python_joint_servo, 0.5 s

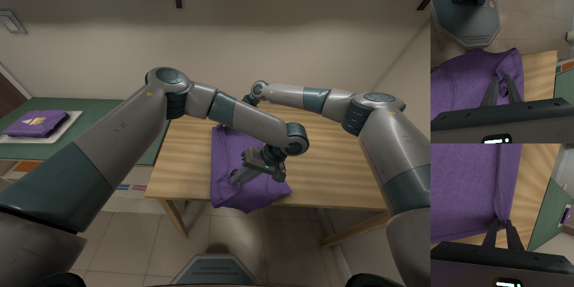R joints 83 27 -98 73 -61 52 -147, 719 -29 32, 1 62 -79, 0 79 62, 22. L joints 91 -13 -106 94 98 -101 106, 425 -82 37, 0 47 -88, 0 88 47, 23. Torso joints 648. Base. Head 0 48. Camera 135 -2 572, 67 0 -75, 0 -100 0
right.servo_j([1.453, 0.469, -1.710, 1.274, -1.064, 0.910, -2.569])
right.gripper.move(0.022)
left.servo_j([1.593, -0.219, -1.854, 1.647, 1.703, -1.755, 1.859])
left.gripper.move(0.023)
torso.move(0.648)
base.move(0.000, 0.000, 0.000)
head.move(0.002, 0.837)

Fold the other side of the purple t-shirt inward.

right.servo_j([1.463, 0.500, -1.699, 1.286, -1.054, 0.935, -2.581])
right.gripper.move(0.028)
left.servo_j([1.607, -0.250, -1.834, 1.607, 1.723, -1.775, 1.846])
left.gripper.move(0.025)
head.move(0.003, 0.837)
